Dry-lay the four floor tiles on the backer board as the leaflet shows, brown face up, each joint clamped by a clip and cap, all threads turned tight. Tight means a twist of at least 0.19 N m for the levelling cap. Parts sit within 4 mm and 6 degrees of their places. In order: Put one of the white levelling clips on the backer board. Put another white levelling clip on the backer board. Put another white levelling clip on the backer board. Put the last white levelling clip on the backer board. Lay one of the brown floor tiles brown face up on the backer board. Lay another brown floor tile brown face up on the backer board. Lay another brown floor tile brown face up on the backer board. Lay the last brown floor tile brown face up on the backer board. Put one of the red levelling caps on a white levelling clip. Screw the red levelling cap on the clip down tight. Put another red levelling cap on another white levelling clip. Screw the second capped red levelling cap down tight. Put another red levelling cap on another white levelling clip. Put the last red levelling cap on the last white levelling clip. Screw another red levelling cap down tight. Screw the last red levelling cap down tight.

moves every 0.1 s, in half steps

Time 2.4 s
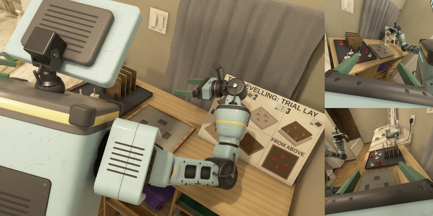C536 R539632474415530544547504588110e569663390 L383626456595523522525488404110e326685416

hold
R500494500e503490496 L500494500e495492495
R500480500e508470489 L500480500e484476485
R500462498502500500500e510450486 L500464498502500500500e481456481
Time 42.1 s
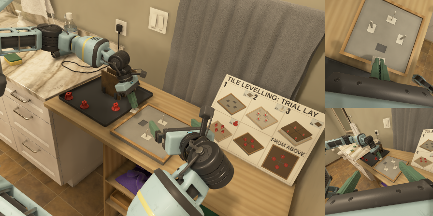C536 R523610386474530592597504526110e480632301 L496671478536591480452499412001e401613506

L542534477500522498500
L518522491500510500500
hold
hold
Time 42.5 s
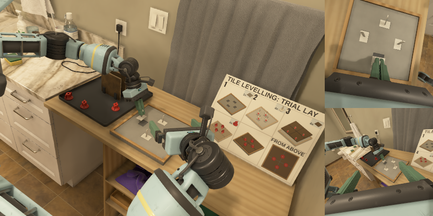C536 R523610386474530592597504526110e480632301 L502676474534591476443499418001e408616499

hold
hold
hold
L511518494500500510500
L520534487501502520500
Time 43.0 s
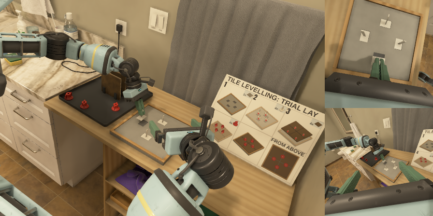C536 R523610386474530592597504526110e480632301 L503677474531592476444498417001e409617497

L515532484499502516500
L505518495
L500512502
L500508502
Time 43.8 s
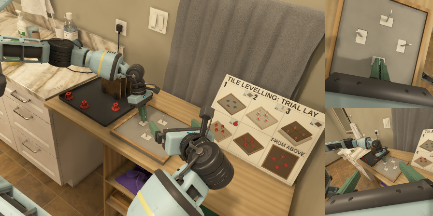C536 R523610386474530592597504526110e480632301 L505683472528593476443496418002e414619491

L498506502499500482500
hold
hold
hold
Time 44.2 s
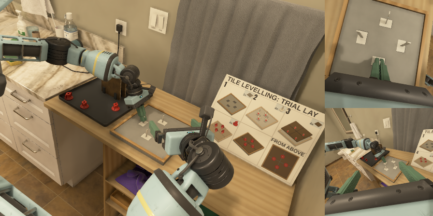C536 R523610386474530592597504526110e480632301 L505683472535590476443500418002e410620495

L502504500502500500521
hold
L502504500500498500500
L500500500
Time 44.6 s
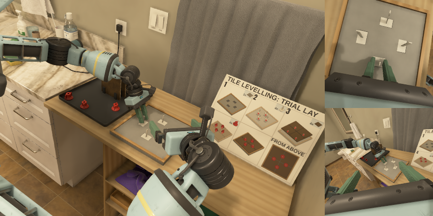C536 R523610386474530592597504526110e480633301 L505684472535591476443500418023e410620495

L498494502
L495472503
L491444507500500500508
L483412515502500502500
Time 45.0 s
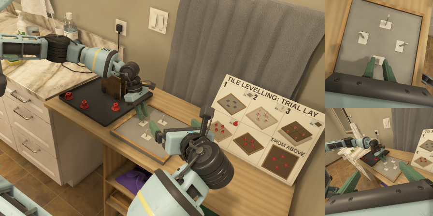C536 R523610386474530592597504526110e480632301 L504680473535591476443501418023e409617498

L471390528501500504500
L459384542501500504500e466432545
L449392554503500505500
L438408567503500507500
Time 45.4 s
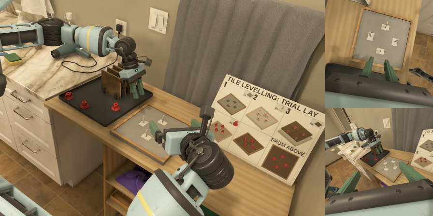C536 R523610386474530592597504526110e480632301 L495654482533592479444501417031e401604507

L430422580503500507500
L425442589503500507500
L420460594503500507500
L415480599503500507500
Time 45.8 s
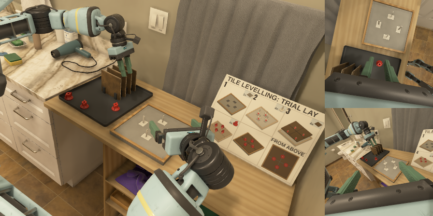C536 R523610386474530592597504526110e480632301 L479640501529594481444501417031e387597517

L416496602503500507500
L419518600501500506500
L424536595501500504500e433510525
L446546568501500504500
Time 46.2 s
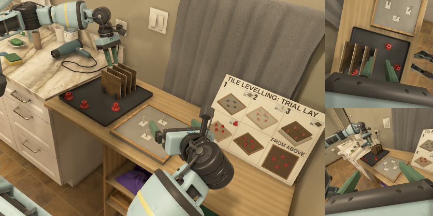C536 R523610386474530592597504526110e480633301 L461643522526595483444500417031e371599524

L471544540
L491528515
L497512504502498500500
hold
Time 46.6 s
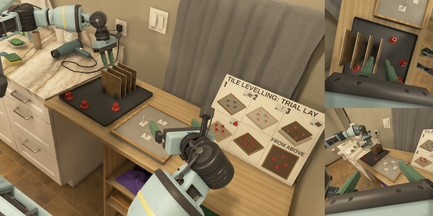C536 R523610386474530592597504526110e480633301 L458650527525595483444500417031e367601525

hold
L500484502500502500500
L500476502500504502500
L502494502500506502500
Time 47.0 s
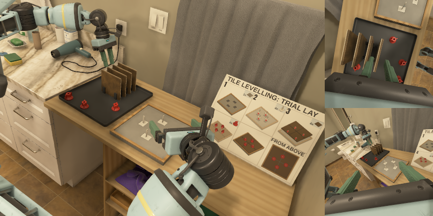C536 R523610386474530592597504526110e480633301 L457647528524596483443500418031e368600525

L502518500
L500520500500502500500
hold
hold
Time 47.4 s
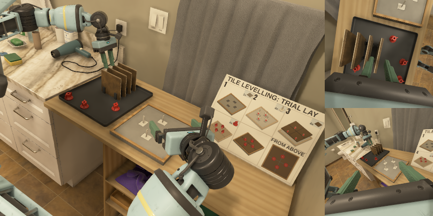C536 R523610386474530592597504526110e480633301 L457650528523596483442500419031e368601525

hold
L488520510500500500496
L477540518
L482550513
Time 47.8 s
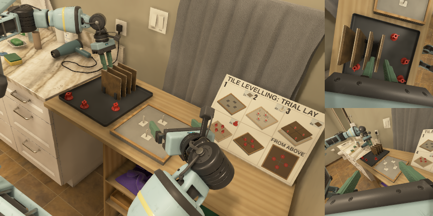C536 R523610386474530592597504526110e480633301 L456653529523596483442500419026e366603525

L493546503
L503538496
L507530495
L505516497
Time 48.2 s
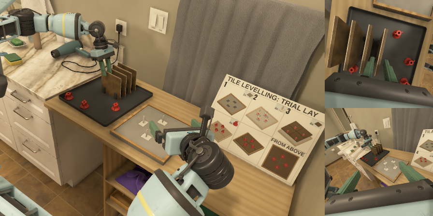C536 R523610386474530592597504526110e480633301 L455662530523596483441500419027e366607525

L500506500
hold
L500500500500500500474
hold
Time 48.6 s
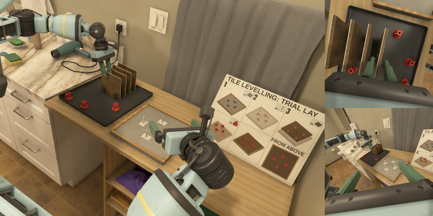C536 R523610386474530592597504526110e480633301 L455663530523596483442500419018e366607525

hold
hold
hold
hold
L497474504
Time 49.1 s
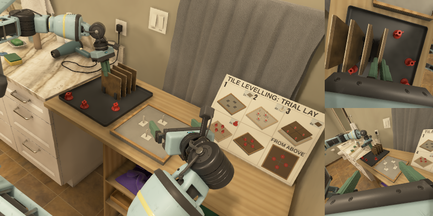C536 R523610386474530592597504526110e480633301 L455663530523596483442500419009e366607525

L493442505
L491404505498498498500
L493388495494494497500e494454501
L520416453485482495500e509468497
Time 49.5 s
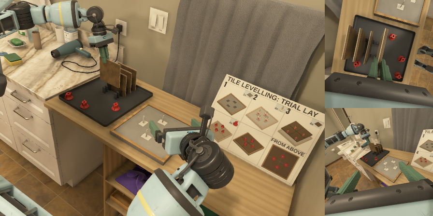C536 R523610386474530592597504526110e480632301 L454642529525595481445498417009e364600526

L552464405475468494500e521494495
L568504381466458494500e529514495
L572508380461452494500e528518492
L570514380457448491500e526524492
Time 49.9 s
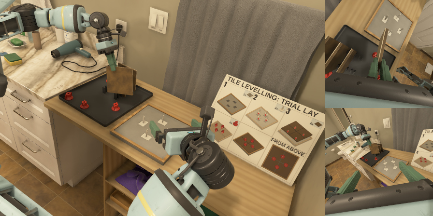C536 R524610386474530592597504526110e480633301 L468643504537587467474476407009e370601524

L570520382455444491500e524528492
L571526386453442490500e528532490
L573524390453444490500e533530487
L565524401459450491500
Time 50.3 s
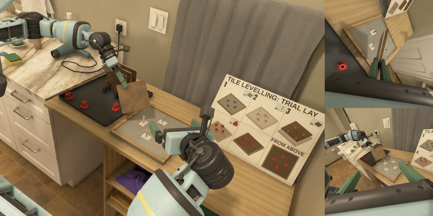C536 R523610386474530592596504526110e480633301 L482648482556573461507449414009e376607522

L557520412463454492500
L552524419465458492500e538542478
L552528417465460492500e542578466
L554530416465458492500e544596455
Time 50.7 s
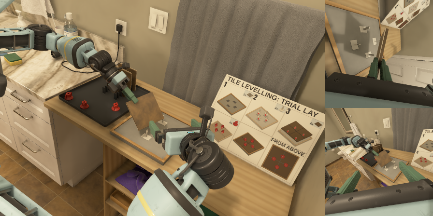C536 R523610386474530592597504526110e480633301 L496655462573559466531426440009e385617517

L557538410465458492500
L560546406467458493500
L549550425473466493500
L532546453481476493500
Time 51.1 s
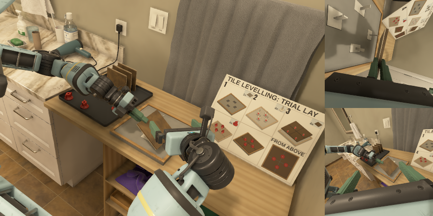C536 R524610386474530592597504526110e480633301 L507664445583550476541415468009e395639501

L516530478e506540464
L503510492496496497500e502510490
hold
hold
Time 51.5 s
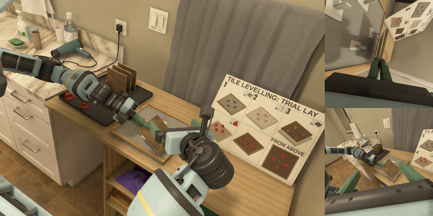C536 R523610386474530592597504526110e480633301 L508667443585548477542413472009e396644496

L502508502501500496500
L503514505
L505514505501500496500
L508508503
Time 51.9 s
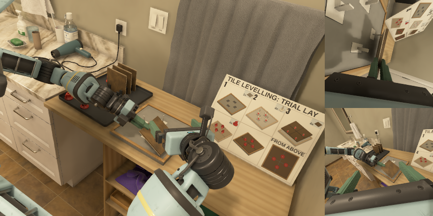C536 R523610386474530592597504526110e480633301 L509670443586547477540413472009e396646496

L506510499
L507510495
L512510490
L514510488500500500527
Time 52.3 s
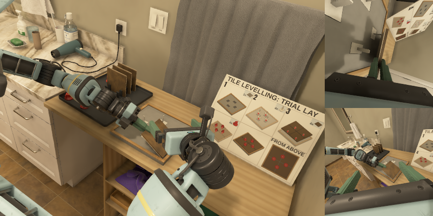C536 R523610386474530592597504526110e480633301 L512672442586547477540413472009e397647493

L509506493
hold
hold
hold
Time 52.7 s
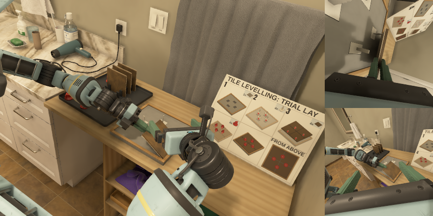C536 R523610386474530592597504526110e480633301 L512672442586547477540413472014e398647492

hold
hold
hold
L500502500504500503500
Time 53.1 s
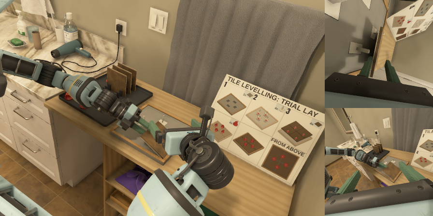C536 R523610386474530592597504526110e480633301 L512673441585547478540413472036e398647492

L498514502513500518500
L495524503523500534500e543448497
L495530503529500543500e553440484
L493532505529500543500e555446471
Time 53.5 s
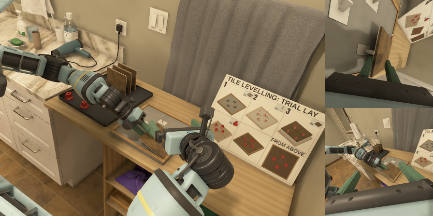C536 R523610386474530592597504526110e480633301 L511679442570570488560432458036e406639491

L493528503526500541500
L493522503523500534500
L491512503515500521500
L491504507
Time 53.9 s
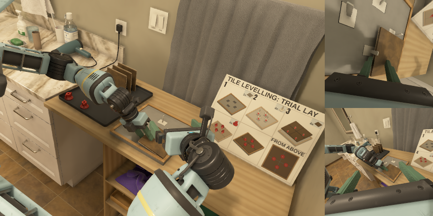C536 R523610386474530592597504526110e480633301 L510683443554584499572452450036e414631484

L489500508
L491498507
L500500500
L505502497
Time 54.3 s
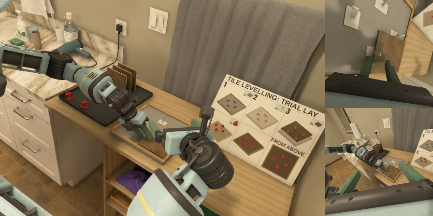C536 R523610386474530592597504526110e480633301 L509683444554584499572452450036e413632485

L500498498
L496496501
hold
hold
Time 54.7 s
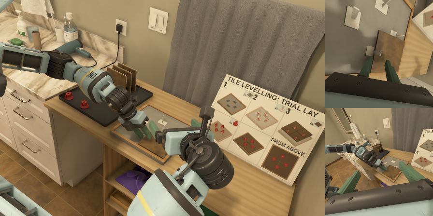C536 R523610386474530592597504526110e480633301 L508682444555584499572452450036e413631486

hold
L489480506502504500500
L475456518504510501495
L461440550508522501500
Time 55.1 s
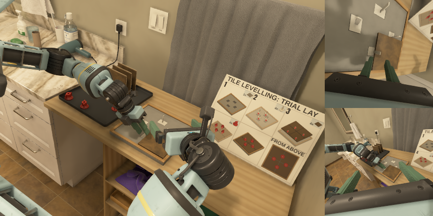C536 R523610386474530592597504526110e480633301 L504676447554584497569453445031e411629490

L452438581512536504500
L447440601515546505500
L446448605518554503500
L448452607520558503500e434452570
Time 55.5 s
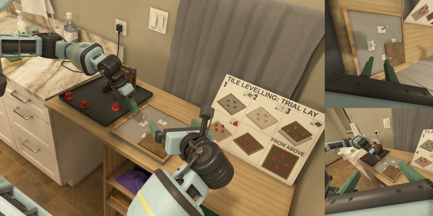C536 R523610386474530592597504526110e480633301 L494665465551586490550462422031e398621507

L447454611521560506500
L447458613521562506500
L449460615521564506500
L449464615523564506500
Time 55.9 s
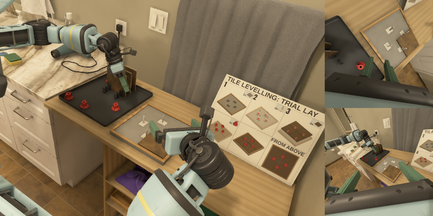C536 R523610386474530592597504526110e480633301 L481655493540590482504479402031e385612518

L449466615524564504500
L448468617522560504500
L448472619519556505500
L450478619517552505500
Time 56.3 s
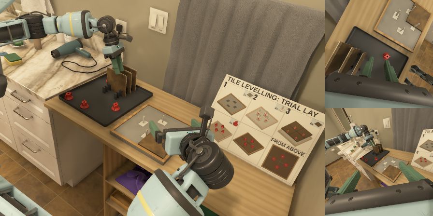C536 R523610386474530592597504526110e480633301 L470648518530594481462494408031e378608521

L453488616518548503500
L465504590514536502500
L478516557508522501500
L491516529504510501500
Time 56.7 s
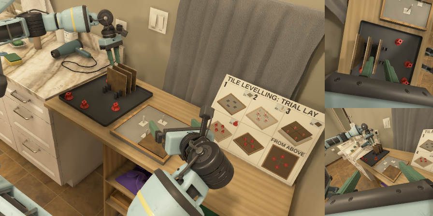C536 R523610386474530592597504526110e480633301 L463649536524595482441500419031e377606522

hold
L500500500502500500500
L500500498
L502504498502500500495
